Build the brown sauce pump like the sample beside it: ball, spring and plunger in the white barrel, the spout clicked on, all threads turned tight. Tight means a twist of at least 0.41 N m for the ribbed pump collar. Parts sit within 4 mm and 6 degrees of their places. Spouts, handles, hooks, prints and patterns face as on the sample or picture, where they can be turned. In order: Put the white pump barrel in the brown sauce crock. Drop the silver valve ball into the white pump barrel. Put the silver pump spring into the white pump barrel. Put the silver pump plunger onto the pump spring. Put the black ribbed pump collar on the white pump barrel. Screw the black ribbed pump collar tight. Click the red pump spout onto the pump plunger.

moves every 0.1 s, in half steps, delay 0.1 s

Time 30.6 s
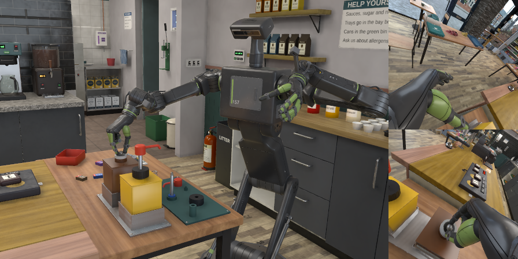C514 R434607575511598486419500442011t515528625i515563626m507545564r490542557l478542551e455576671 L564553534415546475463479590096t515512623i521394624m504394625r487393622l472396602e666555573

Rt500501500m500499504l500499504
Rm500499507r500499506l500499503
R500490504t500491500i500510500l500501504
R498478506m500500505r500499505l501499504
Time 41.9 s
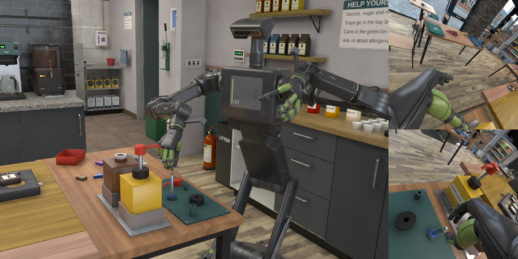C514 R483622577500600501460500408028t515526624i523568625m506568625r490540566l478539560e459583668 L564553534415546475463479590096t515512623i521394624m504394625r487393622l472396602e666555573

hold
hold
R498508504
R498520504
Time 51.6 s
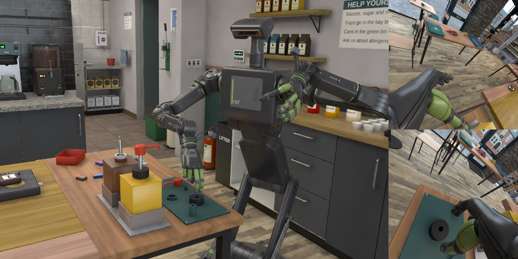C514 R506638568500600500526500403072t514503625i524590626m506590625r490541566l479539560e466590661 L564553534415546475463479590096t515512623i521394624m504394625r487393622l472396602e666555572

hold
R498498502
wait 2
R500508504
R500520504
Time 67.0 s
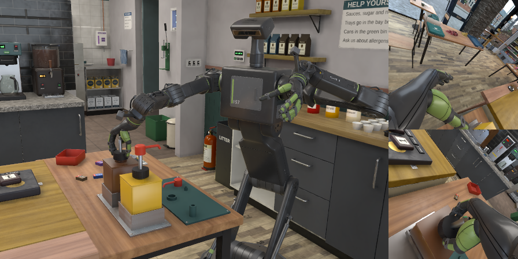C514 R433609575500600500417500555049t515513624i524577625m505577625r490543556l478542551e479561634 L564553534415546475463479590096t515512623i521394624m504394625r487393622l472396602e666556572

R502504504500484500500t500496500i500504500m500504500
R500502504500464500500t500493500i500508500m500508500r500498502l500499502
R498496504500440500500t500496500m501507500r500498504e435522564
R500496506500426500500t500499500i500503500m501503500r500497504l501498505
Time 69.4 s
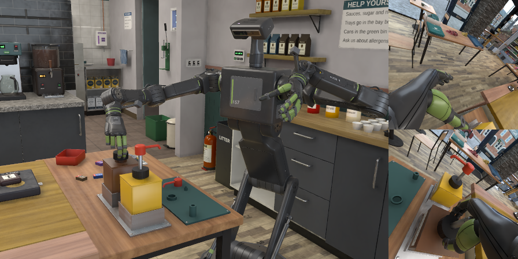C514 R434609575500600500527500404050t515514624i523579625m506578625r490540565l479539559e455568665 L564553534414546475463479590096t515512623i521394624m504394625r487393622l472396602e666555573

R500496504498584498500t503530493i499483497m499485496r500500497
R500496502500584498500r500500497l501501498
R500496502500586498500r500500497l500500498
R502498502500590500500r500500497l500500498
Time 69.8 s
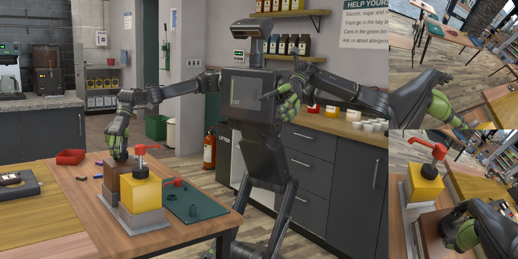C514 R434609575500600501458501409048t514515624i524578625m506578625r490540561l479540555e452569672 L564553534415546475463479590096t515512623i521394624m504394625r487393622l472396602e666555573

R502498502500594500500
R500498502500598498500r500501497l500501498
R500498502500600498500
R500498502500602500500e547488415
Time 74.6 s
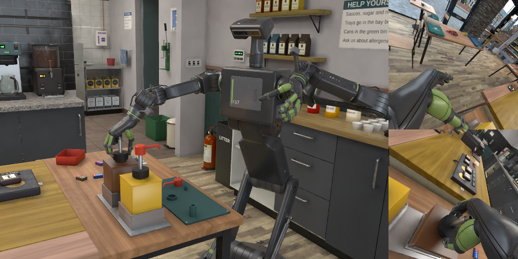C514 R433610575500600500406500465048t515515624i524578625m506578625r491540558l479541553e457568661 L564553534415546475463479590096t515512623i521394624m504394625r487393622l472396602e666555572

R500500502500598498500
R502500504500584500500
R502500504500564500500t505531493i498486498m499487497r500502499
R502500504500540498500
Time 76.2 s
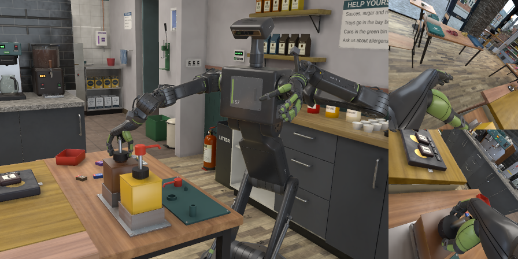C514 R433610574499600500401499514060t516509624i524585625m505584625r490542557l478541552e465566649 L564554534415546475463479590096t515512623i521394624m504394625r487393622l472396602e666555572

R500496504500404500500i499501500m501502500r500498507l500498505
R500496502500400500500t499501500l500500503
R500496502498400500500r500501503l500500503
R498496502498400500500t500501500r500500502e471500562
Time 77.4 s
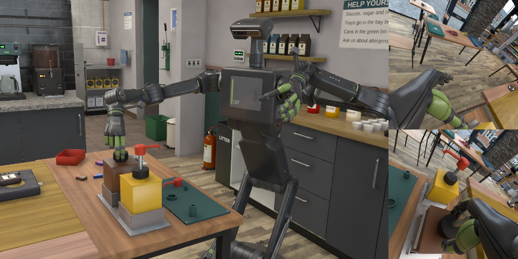C514 R433610575501600500526500403062t515509624i523585625m506585625r490540566l479539559e454567667 L564553534415546475463479590096t515512623i521394624m504394625r487393622l472396602e666556572

R502498504500466502500t500505500i500495500m500495500
R500498504500486500500t500504500i500495500m500495500
R500498504500506500500t500499500i500495500m500495500
R498498504500522502500t500505500i500498500m500498500
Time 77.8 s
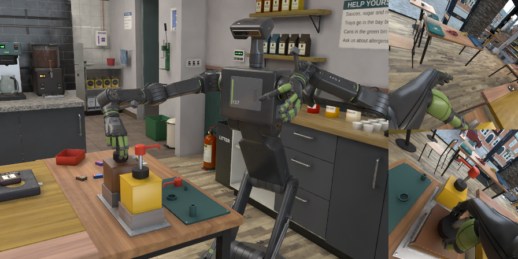C514 R434610574501600500543500410052t515512625i524579626m506579625r490540566l479539559e457565660 L564553534415546475463479590096t515512623i521394624m504394625r487393622l472396602e666556572

R498498506500544500500t501518497i500494499m500494498r500501498l500500498
R498498506500566500500t502529494i499489498m499489497r500500497
R498496504500578500500t503529494i499487498m499487497r500500497l501500497e479498553
R500496502498582498500t502529493i498484497m499484496r500500497
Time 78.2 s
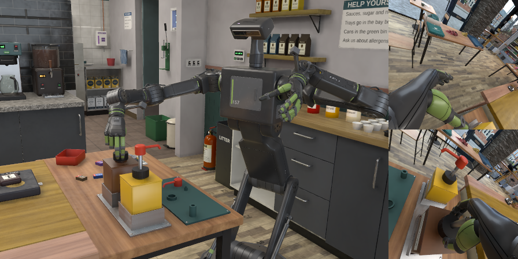C514 R434610575500600501508501400049t515516624i524579625m506580625r490540564l479539557e453567668 L564553535415546475463479590096t515512623i521394624m504394625r487393622l472396602e666556572

R500496502498582498500i498483497r500500497l501501498
R500496502500584498500t502529493m500484496r500500497l500501498
R500496502500588498500r500500497l500500498
R500498502500594500500r500500497l500500498
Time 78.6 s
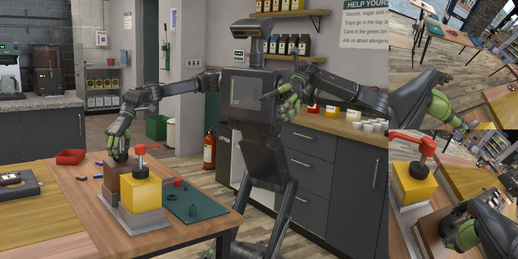C514 R434610575500600501448501415049t515515624i524579625m506579625r490540560l479540554e451566673 L564553534415546475463479590096t515512623i521394624m504394625r487393622l472396602e666555573

R500498502500598500500
R500498502500600498500t503529493r500501498l500501498
R500498504500600498500
R500500504500598500500
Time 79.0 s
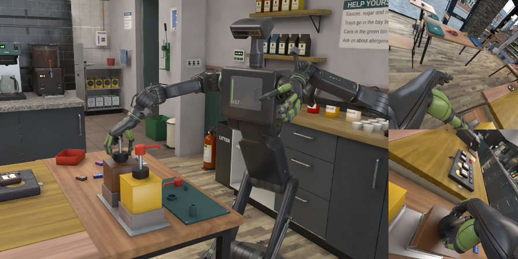C514 R434610575500600500402500481049t515515624i524578625m507578625r491541557l479541552e459566657 L564553534415546475463479590096t515512623i521394624m504394625r487393622l472396602e666555572

R500500504500598500500i498485498r499501499l500501499
R500500504500588500500
R500500504500566500500
R500500504500542500500t504530493r500502499
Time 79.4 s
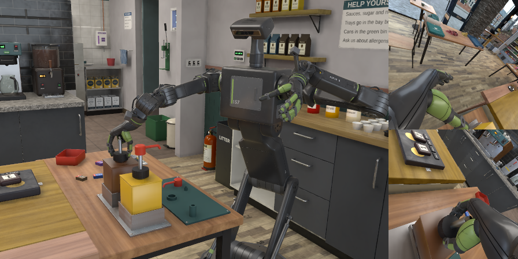C514 R433610575499600500408500539048t515515624i524578625m506578625r490541556l478542551e470564643 L564553534415546475463479590096t515512623i521394624m504394625r487393622l472396602e666555572

R500500506500518498500
hold
R500500504500500500500
hold
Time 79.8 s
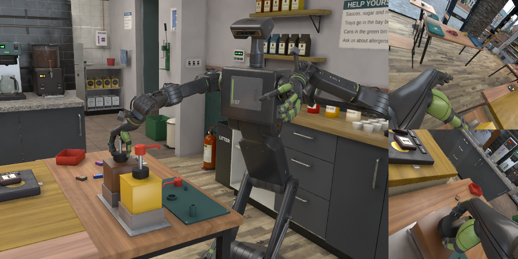C514 R433610575500600500414500551048t516515624i524578625m506578625r490543556l478542551e476562637 L564553534415546475463479590096t515512623i521394624m504394625r487393622l472396602e666555572

hold
R500500504500496500500t501517497i499492499m500492498
R500500504500492500500t500502500i500499500m500499500
R500500504500486500500t500498500i500502500m500502500
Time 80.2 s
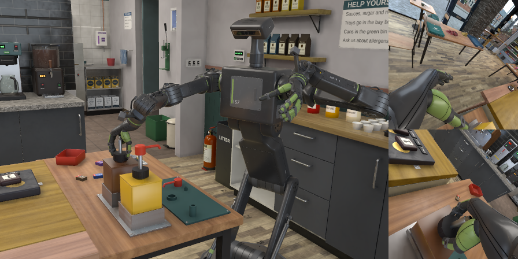C514 R433610575499600500413499549049t516514624i524578626m506578625r490543556l478542551e476562637 L564553534414546475463479590096t515512623i521394624m504394625r487393622l472396602e666555572

R500500504500476500500t500496500i500504500m500504500
R500498502500450500500t499493500i500507500m500508500r500499502l500499501e451512551
R498496502498426500500i500506500r500498504l500499504
R498498506498412500500t499498500i500502500m500502500r500499503l500499503
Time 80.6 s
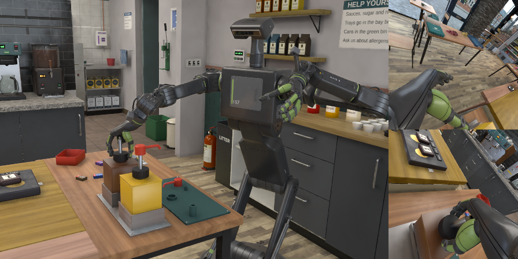C514 R434610574499600500403499522062t516508625i524585626m506585625r490542557l478541551e469564644 L564554534415546475463479590096t515512623i521394624m504394625r487393622l472396602e666556572

R498496506500402500500r500499506l501499505
R500494504500400500500l500500503e452500581
R500496502498400500500r500500504l500500503
R500496500498400500500t500501500r500500502
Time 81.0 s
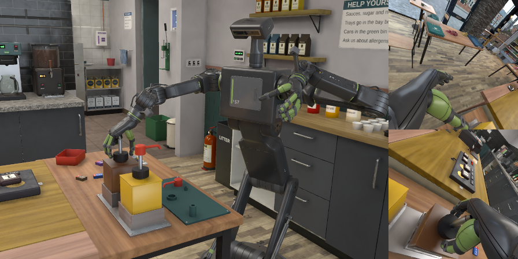C514 R434610575500600500418500443063t515507624i524585626m506585625r490541564l478540557e454567666 L564553535414546475463479590096t515512623i521394624m504394625r487393622l472396602e666555573

R498496500498402500500r500500502e480498545
R496496502498408500500l501500501
R496496502498416500500r500499501
R498496500498420500500
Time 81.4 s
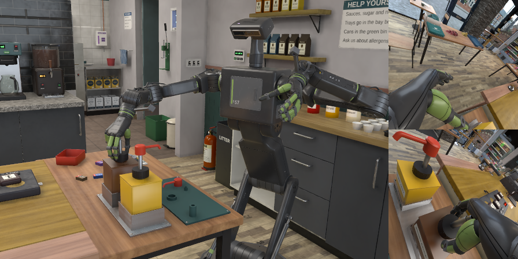C514 R434610575500600500474500403063t515508624i524585626m506585625r490541566l479540558e451567673 L564553534415546475463479590096t515512623i521394624m504394625r487393622l472396602e666556572

R500498500500420500500l500499501
R498498502500420502500m500499500
R502498502498428500500t500505500i500496500m500495500
R502498502498444500500
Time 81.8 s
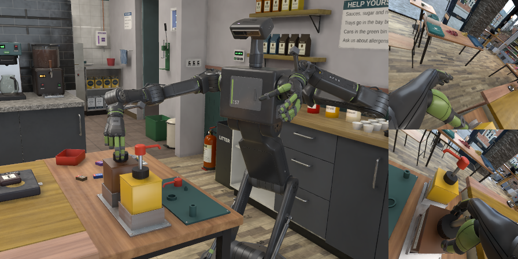C514 R433610575501600500532500405060t515509625i524584626m506584625r490540566l478539559e455566664 L564553534415546475463479590096t515512623i521394624m504394625r487393622l472396602e666556572

R502498504500466502500t500504500i500496500m500495500
Rt499504500i500495500m500495500
R500498504500506500500t499504500i500495500m500495500
R498498504500522500500t499500500i500500499m500499500e487500525
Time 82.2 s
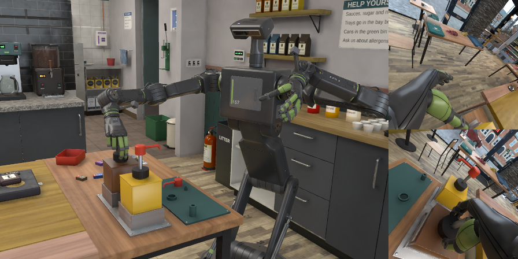C514 R434610575500600500545500411052t515513625i524580626m506579626r490540566l478539559e457565659 L564553534415546475463479590096t515512623i521394624m504394625r487393622l472396602e666556572

R498498506500542500500t501512498i499496499m500495498r500501499l500500499
R498496506500564500500t503523496i499490499m500490497r500500497l501500497
R498498504500576500500t503529494i499486498m499485496
R500496502498580500500t503527494i499485498r500500497l501501497
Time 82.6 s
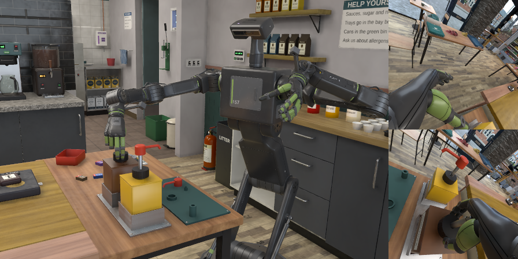C514 R434610575500600501509501400049t515516624i524580625m507579625r490540564l479539557e453566668 L564553534415546475463479590096t515512623i521394624m504394625r487393622l472396602e666555573

R500496502498582498500t503528494i498483498m499483496r500500497e495504518
R500496502500584498500m500484496r500500497l500500498
R500496502500588498500r500500497l500500498
R502498502500592498500
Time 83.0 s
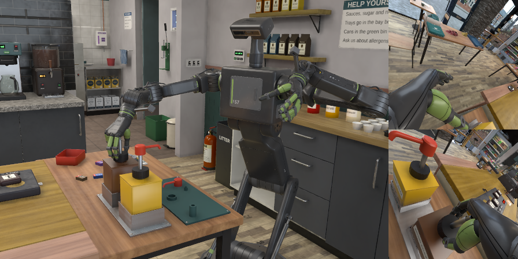C514 R433610575500600500442500419048t515515624i524578626m506578625r490540560l479540554e452566672 L564553534415546475463479590096t515512623i521394624m504394625r487393622l472396602e666555573

R502498502500596498500t503530493i499485497r500501497l500501498
R502498502500600500500e532492428
R500498502502602500500
R500500502502600498500r499501499l500501499
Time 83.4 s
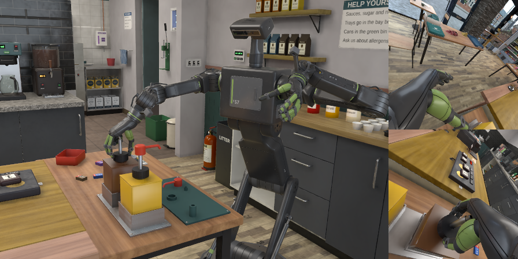C514 R433610575500600499404499471048t515515624i524578625m507577625r491541557l479541552e456566662 L564553535415546475463479590096t515512623i521394624m504394625r487393622l472396602e666555573

R500500502500598498500
R500500504500588498500
R500500504502568498500t506530493i498486498r500502499
R502500504502546498500
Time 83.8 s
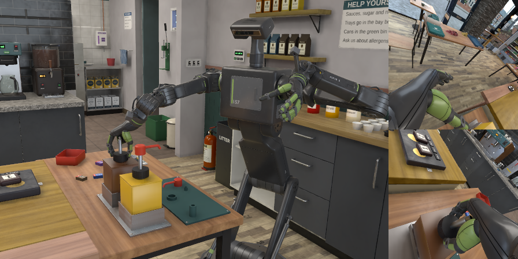C514 R433610575499600500409499542048t514515624i524578625m507577625r490542556l478542551e472563640 L564553534415546475463479590096t515512623i521394624m504394625r487393622l472396602e666556572

R502500504500522500500
R500500504
hold
R500500504500500498500
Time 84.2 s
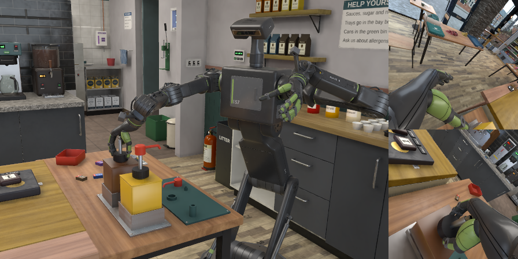C514 R434610575499600500414499551048t516515625i524578625m506577625r490543556l478542551e476562637 L564553535415546475463479590096t515512623i521394624m504394625r487393622l472396602e666556572

hold
hold
R500500504498498498500t502519497i499491499m500491498
R500500504498494498500t500503500i500498500m500498500
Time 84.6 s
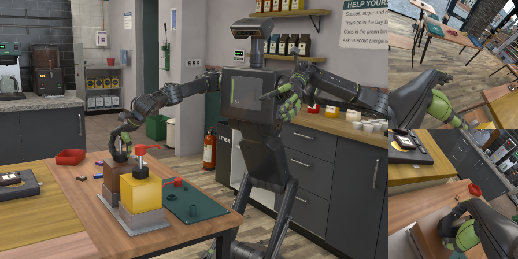C514 R434610575499600500414500550048t516515625i524578625m506577625r490543556l478542551e476562637 L564553534414546475463479590096t515512623i521394624m504394625r487393622l472396602e666556572

R500500504500486500500t500498500i500502500m500502500
R500500502500476500500t500497500i500504500m500504500
R498498502500450500500t499493500i500508500m500508500r500499501l500499501e451510549
R498496502500426500500m500508500r500500503l500498504
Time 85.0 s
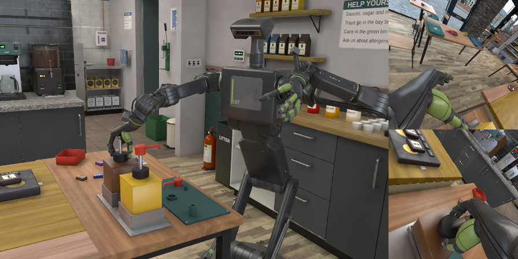C514 R434610574499600500407499537055t516511625i524582626m506581625r490543556l478542551e472563640 L564553534415546475463479590096t515512623i521394624m504394625r487393622l472396602e666556572

R498496504498412500500t499497500i500502500m500504500r500499504l500499503
R500498504498402500500r500497505l501498503e441506587
R500496504500396500500t500501500m500499500r500497504l501499504
R500496502500394500500r500498504
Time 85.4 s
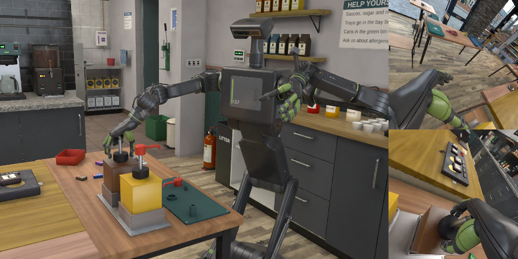C514 R434610575500600501409500459064t515507625i524586626m506586625r490540562l479539556e456565662 L564553535414546475463479590096t515512623i521394624m504394625r487393622l472396602e666555573

R498496502498398500500t500501500r500500502l500501503
R498496502498406500500r500500502l500500502e480494545
R498496500498412500500
R496494500498418500500r500501501
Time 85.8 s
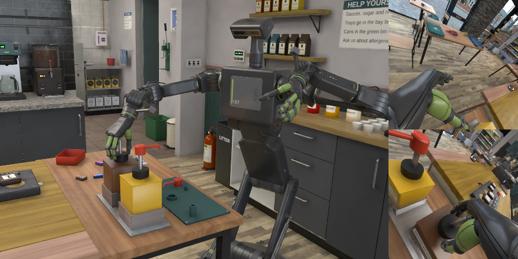C514 R434611575500600501460500408063t515508625i524586626m506586625r490539565l478539559e451565673 L564553535415546475463479590096t515512623i521394624m504394625r487393622l472396602e666555573

R496496500498420500500r500501501
R498498500498422500500
R500498502500424500500
R500498502500426502500
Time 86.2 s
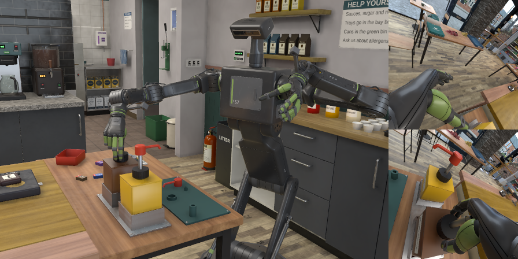C514 R433610575500600500511500401063t515508625i524586626m506586625r490540566l478539560e452566670 L564553534415546475463479590096t515512623i521394624m504394625r487393622l472396602e666555572

R502498502500432502500t500504500i500495500m500495500
R502498502500446502500
R502500504500462500500i500496500m500495500
R502498506500482500500t500503500i500495500m500495500
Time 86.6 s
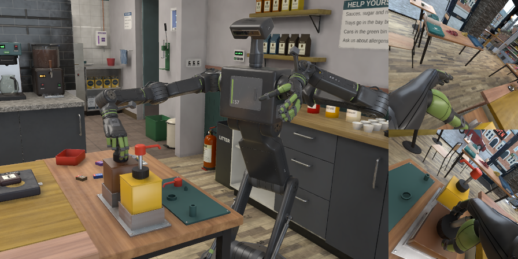C514 R433610574500600500554500416056t515511625i524581626m506581625r490540566l478539560e459563655 L564553534415546475463479590096t515512623i521394624m504394625r487393622l472396602e666555572

Rt500504500i500495500m500495500
Rt500499500i500495500m500495500
R498500506500504502500t500502500i500498500m500498500
R498498506500516502500t501517498i499491499m500492498r500500498l501500498
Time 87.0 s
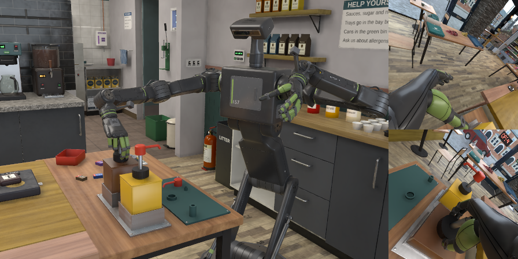C514 R433610574501600500558500418052t515511625i524578626m506577626r490540566l478539560e463560650 L564553534415546475463479590096t515512623i521394624m504394625r487393622l472396602e666555573

R498498506500530500500t502532493i498485497m499486496r500500497
R496498506500542500500t503538490i498481496m499483494r500500497l501500497e467520562
R498498504500548500500t504536490m499482494r500500497
R500496504498548498500t504537489i498478495m500479493r500500497l501500497
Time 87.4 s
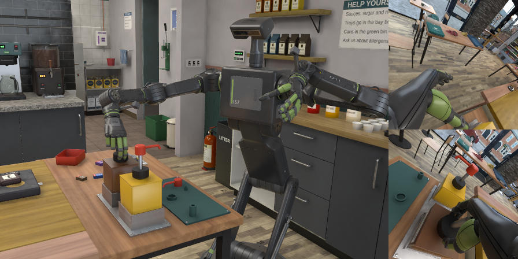C514 R433610574500600501536501407048t515515624i524578626m506577625r490540563l479539557e457565660 L564553534415546475463479590096t515512623i521394624m504394625r487393622l472396602e666555573

R500496504498542498500m500480494r500500497
R500496504498524500500i497478495r500500497l500500498
Rr500501497l500500498
hold
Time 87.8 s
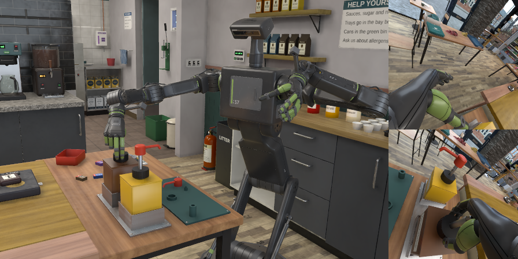C514 R433610575500600500513500401048t514515624i524577626m507577625r490540559l479539554e453566669 L564553534415546475463479590096t515512623i521394624m504394625r487393622l472396602e666555573

Rl500501498
Rt505537489r499501498
hold
R500496504500500500500
Rr500502499l500501499
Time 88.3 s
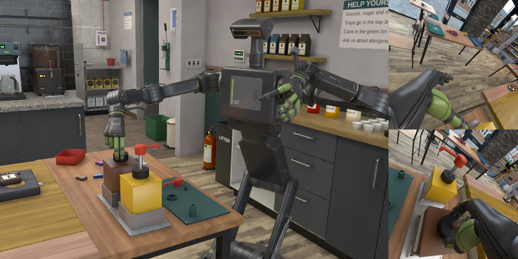C514 R433610575500600500513500401048t515515624i524577626m506577625r490543556l478541551e453566669 L564553534415546475463479590096t515512623i521394624m504394625r487393622l472396602e666555573

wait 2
R500494504500534500500
R500496504500568498500
R502496504498566498500
R502494504498536500500
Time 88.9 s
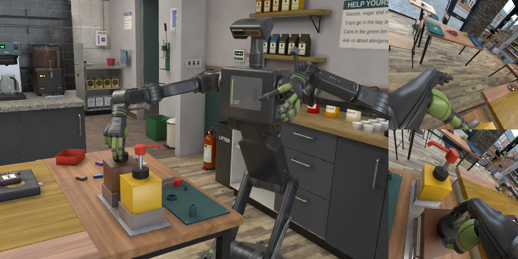C514 R433611575500600500488500401048t515514624i524577626m506576625r490543556l478541551e451566672 L564553534415546475463479590096t515512623i521394624m504394625r487393622l472396602e666555573

hold
R500494502500502500500
hold
hold
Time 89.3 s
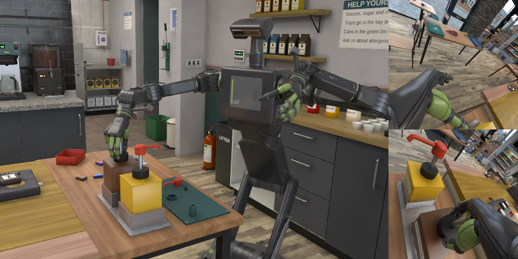C514 R433611575500600500472500404048t516514624i524577626m506576625r490543556l478541551e451565674 L564553534415546475463479590096t515512623i521394624m504394625r487393622l472396602e666555573

R502496502500534498500
R502496502500562498500
R502494502498546500500
hold
